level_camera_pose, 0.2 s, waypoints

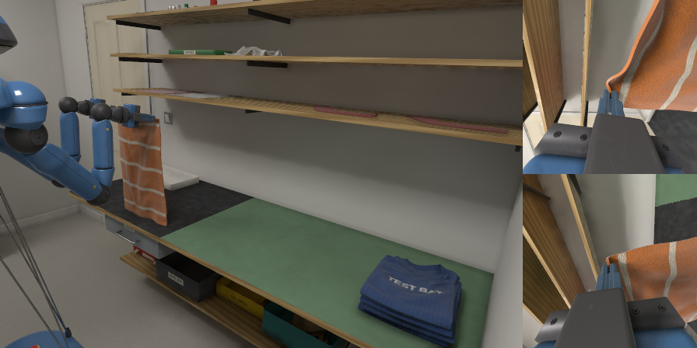R -474 227 1491, 60 18 78, -11 98 -14, 3. L -690 226 1656, 60 18 78, -11 98 -14, 3. Base. Camera 758, 1 30 96, 100 -4 0
R381557623560518578489598486003 L328557664560518578489598486003 B500500500

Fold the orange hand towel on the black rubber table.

R381555622560518578489598486000 L327555664560517578489599487002
